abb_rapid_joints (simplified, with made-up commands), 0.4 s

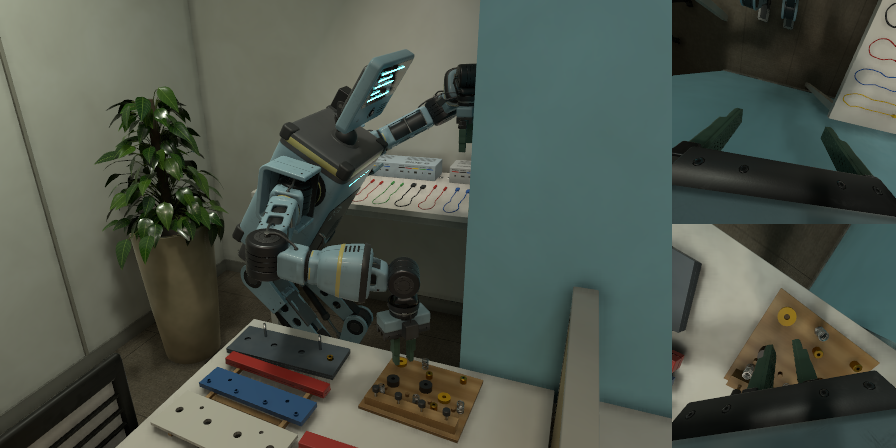R joints 109 77 -85 94 -93 84 -116, 478 -507 806, -1 0 -100, 73 68 0, 24. L joints 148 32 -77 89 -66 116 -114, 476 166 1146, 0 0 -100, 0 100 0, 110. Torso joints 340. Base. Camera 765 -1444 1547, -39 84 -38, 91 41 -5
T_ROB_R: MoveAbsJ [109.1,76.7,-84.5,94.0,-93.2,83.7,-115.9], v10, fine, tool0;
T_ROB_R: g_MoveTo 24.4;
T_ROB_L: MoveAbsJ [147.8,31.7,-76.7,89.3,-65.8,115.9,-114.1], v10, fine, tool0;
T_ROB_L: g_MoveTo 110.0;
Set_torso [339.9];
Set_base [0.0,0.0,0.0];

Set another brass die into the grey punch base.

T_ROB_R: MoveAbsJ [112.3,66.4,-86.7,80.6,-93.0,84.0,-118.9], v200, fine, tool0;
T_ROB_L: MoveAbsJ [148.0,31.6,-76.6,89.1,-65.7,116.0,-114.1], v10, fine, tool0;
Set_torso [338.1];
Set_base [-0.2,0.0,0.0];
